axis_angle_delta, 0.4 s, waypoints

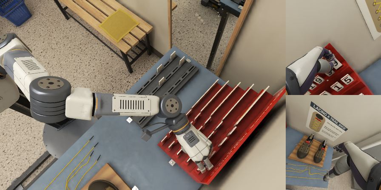R 497 6 506, 0 0 -100, 100 0 0, 96, tips 15 -12 123, 21 106 124, 4 106 125, -13 107 122, -28 104 102. L 722 537 252, 42 2 -91, -91 -4 -42, 0, tips 19 -60 114, 23 -72 127, 3 -68 128, -9 -33 67, -20 -33 62. Base. Camera 713 439 990, -37 10 -92, 55 82 -13

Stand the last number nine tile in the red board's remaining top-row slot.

right position: 0.0 0.0 0.0
left position: 0.0 -0.1 -0.8; rotation: 0.46 -0.74 0.48 1.6; thumb: 0.0 -0.4 -0.3; index: 0.0 0.3 0.0; middle: 0.0 0.3 -0.1; ring: 0.0 0.0 0.0; little: 0.1 -0.1 0.0
base: 0.0 0.0 0.0
